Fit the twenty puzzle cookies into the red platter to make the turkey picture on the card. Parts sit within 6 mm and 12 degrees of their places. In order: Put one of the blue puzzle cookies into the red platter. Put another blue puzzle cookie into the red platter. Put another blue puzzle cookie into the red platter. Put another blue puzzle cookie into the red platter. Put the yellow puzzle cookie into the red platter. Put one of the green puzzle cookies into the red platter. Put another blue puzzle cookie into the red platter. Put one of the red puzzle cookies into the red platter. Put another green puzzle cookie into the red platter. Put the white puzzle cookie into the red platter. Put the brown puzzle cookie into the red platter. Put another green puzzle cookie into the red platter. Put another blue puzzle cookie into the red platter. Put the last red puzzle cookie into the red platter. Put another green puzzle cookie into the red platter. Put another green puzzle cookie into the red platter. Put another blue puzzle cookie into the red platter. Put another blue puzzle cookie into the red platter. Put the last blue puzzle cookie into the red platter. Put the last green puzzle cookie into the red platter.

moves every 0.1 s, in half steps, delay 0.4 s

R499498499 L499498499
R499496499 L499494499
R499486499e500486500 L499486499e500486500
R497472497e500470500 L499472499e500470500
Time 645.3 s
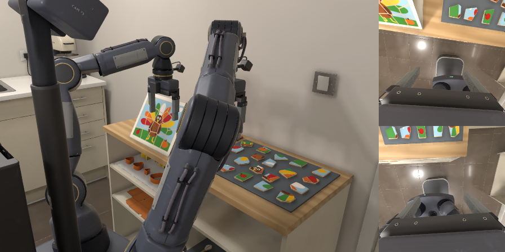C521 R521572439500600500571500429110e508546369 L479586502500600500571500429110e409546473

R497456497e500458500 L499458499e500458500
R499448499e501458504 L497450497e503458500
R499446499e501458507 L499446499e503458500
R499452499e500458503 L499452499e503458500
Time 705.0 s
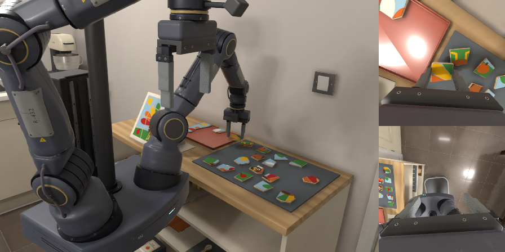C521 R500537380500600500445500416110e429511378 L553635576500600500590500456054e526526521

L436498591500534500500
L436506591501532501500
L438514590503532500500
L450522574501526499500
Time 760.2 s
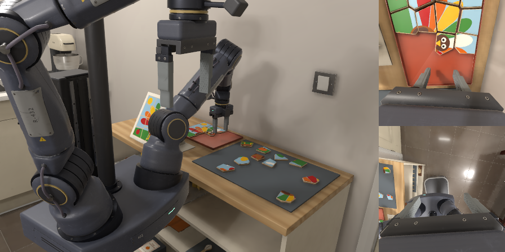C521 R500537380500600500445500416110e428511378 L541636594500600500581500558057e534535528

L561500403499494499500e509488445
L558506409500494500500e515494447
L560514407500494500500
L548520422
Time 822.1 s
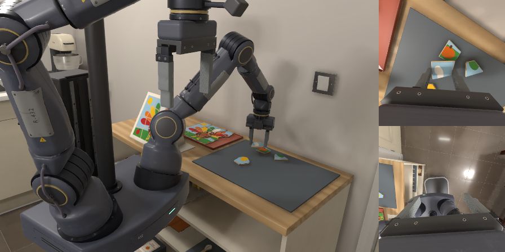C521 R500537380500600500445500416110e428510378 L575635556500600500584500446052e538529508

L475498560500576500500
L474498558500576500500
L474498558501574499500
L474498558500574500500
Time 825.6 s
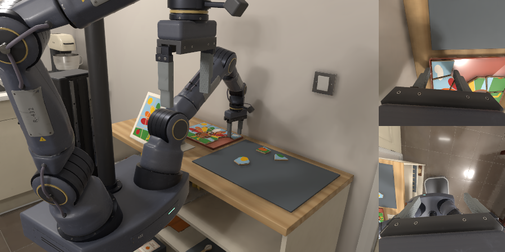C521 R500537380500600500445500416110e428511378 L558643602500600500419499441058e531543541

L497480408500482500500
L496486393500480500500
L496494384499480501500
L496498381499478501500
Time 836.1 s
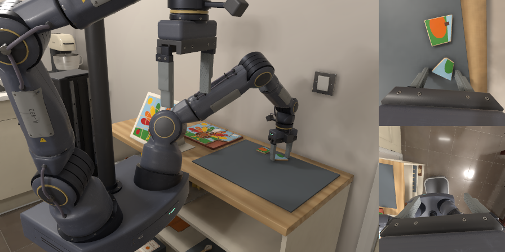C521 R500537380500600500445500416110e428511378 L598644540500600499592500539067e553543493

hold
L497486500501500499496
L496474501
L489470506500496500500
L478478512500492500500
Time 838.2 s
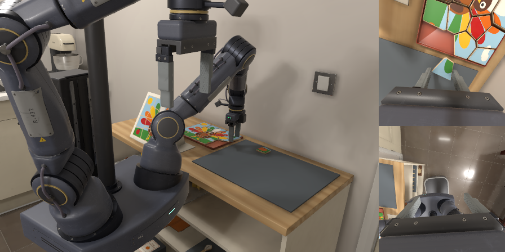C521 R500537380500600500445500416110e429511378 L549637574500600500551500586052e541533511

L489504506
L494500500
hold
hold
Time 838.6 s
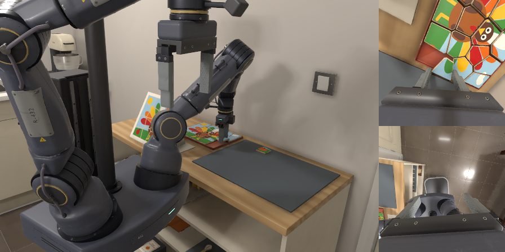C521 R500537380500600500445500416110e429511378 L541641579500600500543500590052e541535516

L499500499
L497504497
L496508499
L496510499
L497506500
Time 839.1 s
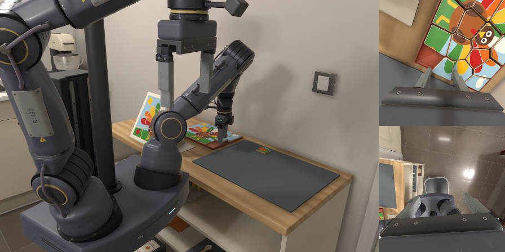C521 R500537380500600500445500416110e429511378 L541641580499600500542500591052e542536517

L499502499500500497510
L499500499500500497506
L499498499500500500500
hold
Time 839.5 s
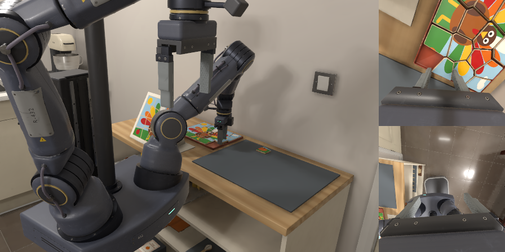C521 R500537380500600500445500416110e429511378 L540643580499600500542500591052e542537517

hold
hold
hold
hold
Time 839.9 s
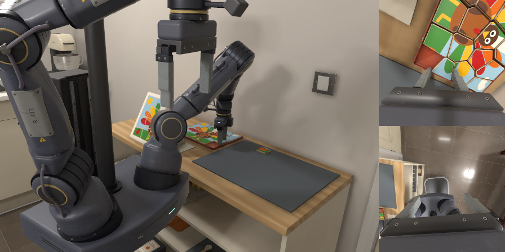C521 R500537380500600500445500416110e429511378 L540644579500600500541500591056e542537518

L497488500
L499476499500500500504
L508474494500504500500
L521480490500508500500
L538484481500514500500
L553482474500520500500
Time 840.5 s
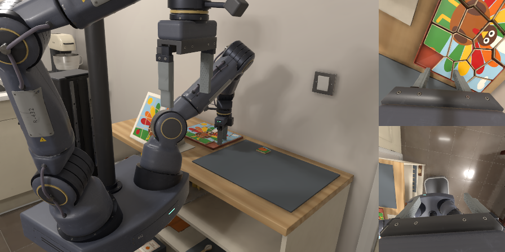C521 R500537380500600500445500416110e429511378 L541642580500600500542500591058e542537517

L575482466500526500500e511496466
L584486462500528500500e515504464
L593492459499530499500e518508467
L591498458499532499500
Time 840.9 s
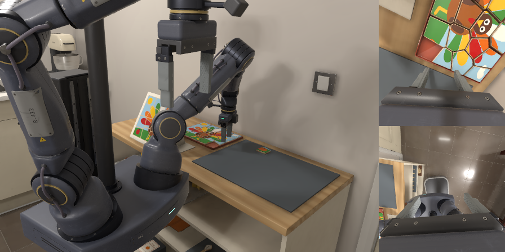C521 R500537380500600500445500416110e429511378 L547638577500600500548500588062e541534514

L591506458500532500500
L589514458501532499500
L576520465501526499500
L559520474499520499500
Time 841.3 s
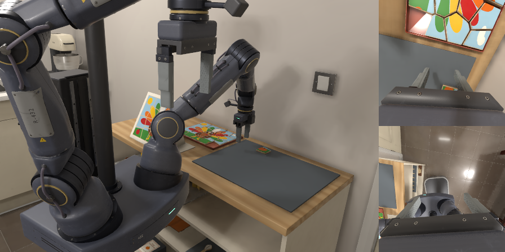C521 R500537380500600500445500416110e429511378 L565636569500600500565500576062e544535507

L537518483499512499500
L521512490499508499500
L507504496501504499500
hold
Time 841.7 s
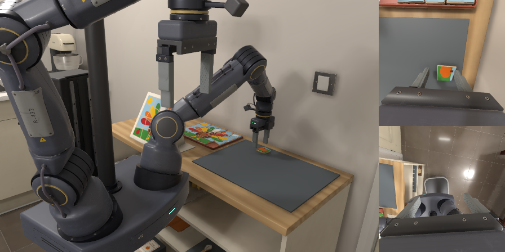C521 R500537380500600500445500416110e429511378 L582640561499600500579500561062e549539503

hold
hold
L497508500
L497516500500500500482
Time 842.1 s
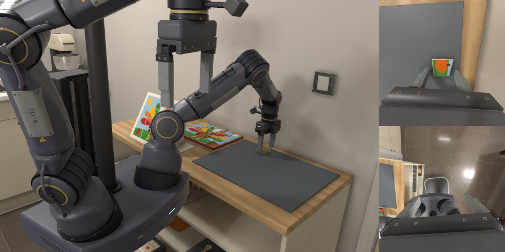C521 R500537380500600500445500416110e428511378 L587642559500600500583500556062e551542503

L497512500
hold
hold
hold
hold
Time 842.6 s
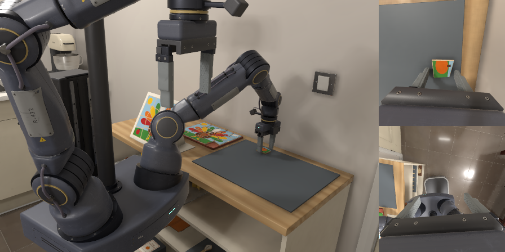C521 R500537380500600500445500416110e428511378 L587644559500600500583500556062e552543503

hold
hold
L499486499500500500495
L497474500
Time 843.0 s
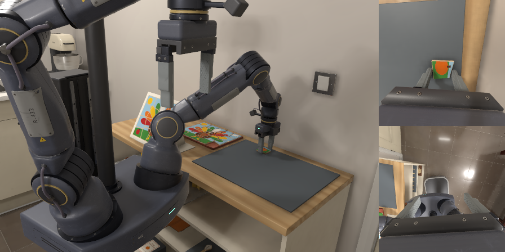C521 R500537380500600500445500416110e428511378 L587644559500600500583500556049e552543503

L487472502
L475478506
L458480509
L442476514
L424476518e469466506
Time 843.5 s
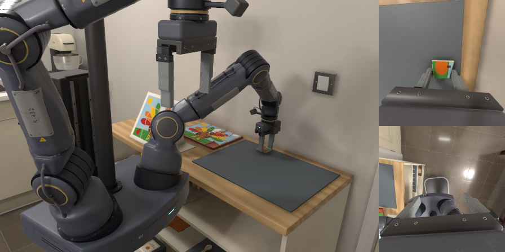C521 R500537380500600500445500416110e428511378 L587642559500600500583500556049e551542503

L410480521
L403486523
L401492524
L403498523
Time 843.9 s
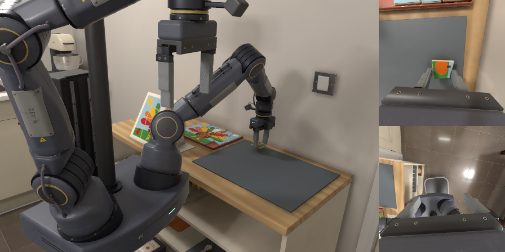C521 R500537380500600500445500416110e428511378 L579638561500600500583500556049e547537503

L403502523
L404510521
L406516522
L421520518
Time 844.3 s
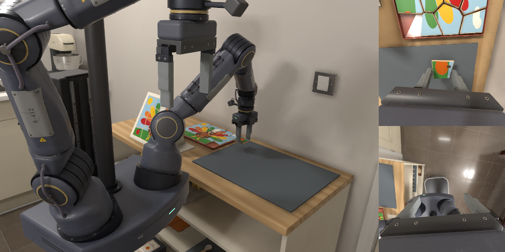C521 R500537380500600500445500416110e429511378 L560635566500600500583500556049e539529507

L438520515
L458518509
L475512506
L487504502
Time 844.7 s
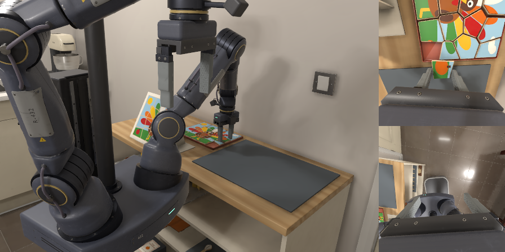C521 R500537380500600500445500416110e429511378 L541637570500600500583500556049e533526513

hold
hold
hold
L497502500500502500500
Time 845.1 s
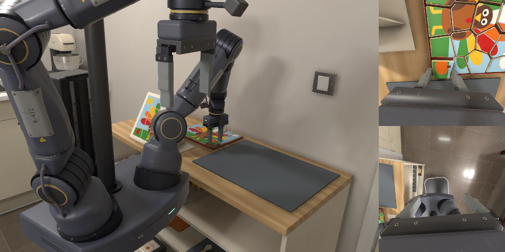C521 R500537380500600500445500416110e429511378 L531641573500600500583500556049e531527517

L497504500
L497508500
L497510500
L497508500
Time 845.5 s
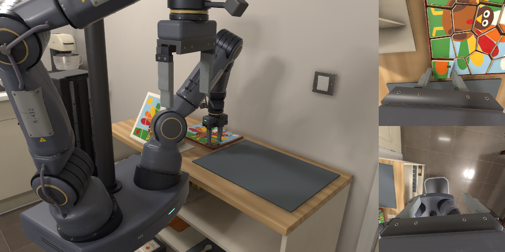C521 R500537380500600500445500416110e429511378 L531641573500600500583500556049e531527517

L499502499499500499510
L499500499499500499506
hold
hold
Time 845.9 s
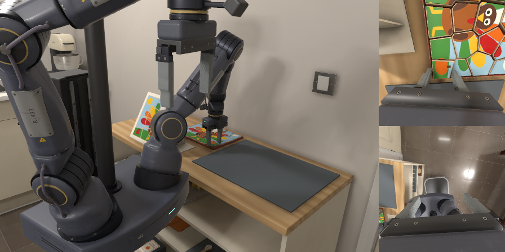C521 R500537380500600500445500416110e429511378 L530643573500600500583500556049e532528518

hold
hold
hold
hold
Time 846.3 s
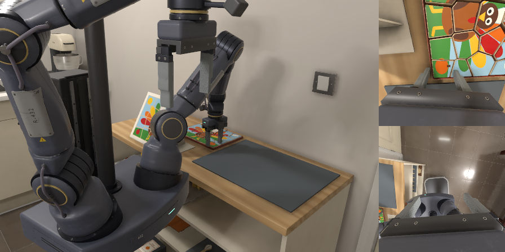C521 R500537380500600500445500416110e429511378 L530644573500600499583500556058e533529519

L497484500
L497470500
L499466501
L497466506501500501518
L497454511
L499438516500500500537e477478483
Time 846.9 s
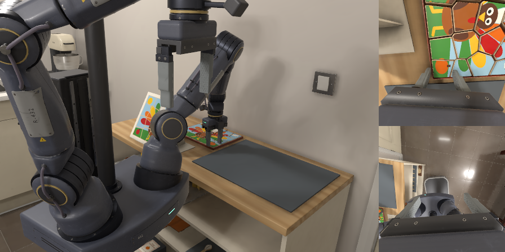C521 R500537380500600500445500416110e429511378 L530643573500600499583500556055e532528518

L497422523e470474485
L498410528500500500540e463474486
L496404533e463476489
L498404534e470482496
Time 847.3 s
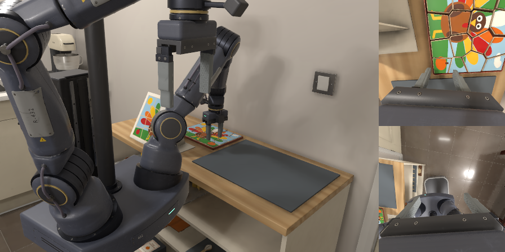C521 R500537380500600500445500416110e429511378 L530635574499600500583500555055e528524516

L498408540e483492503
L498412545e497502509
L496430547
L499450544
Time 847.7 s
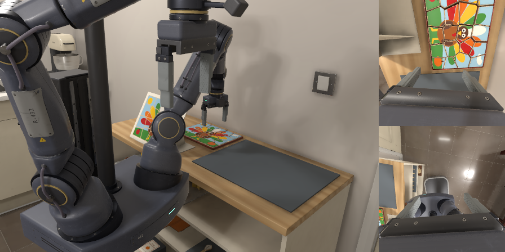C521 R500537380500600500445500416110e429511378 L530617580500600500583500556110e521519513

L499472533
L500486523
L497494511
hold
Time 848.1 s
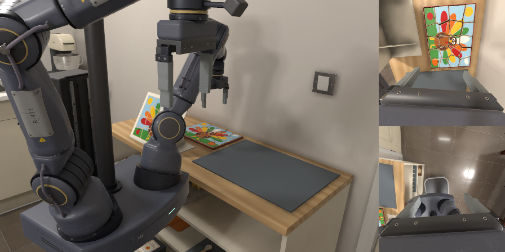C521 R500537380500600500445500416110e429511378 L530600589500600500583500556110e520519514

hold
hold
hold
hold
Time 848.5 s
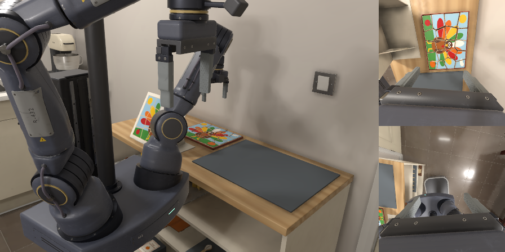C521 R500537380500600500445500416110e429511378 L530596594499600500583500556110e523522518

hold
hold
hold
hold
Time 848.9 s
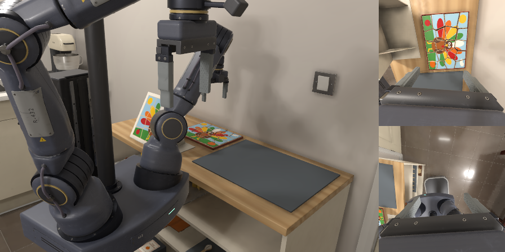C521 R500537380500600500445500416110e429511378 L530596594500600500583500556110e523522518

hold
hold
hold
hold
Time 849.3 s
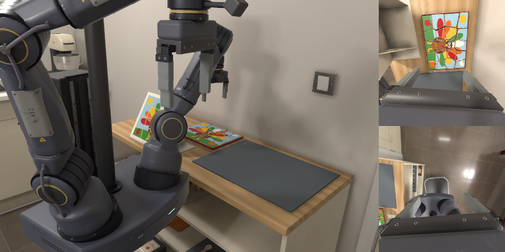C521 R500537380500600500445500416110e429511378 L530596594500600500583500556110e523522518

done
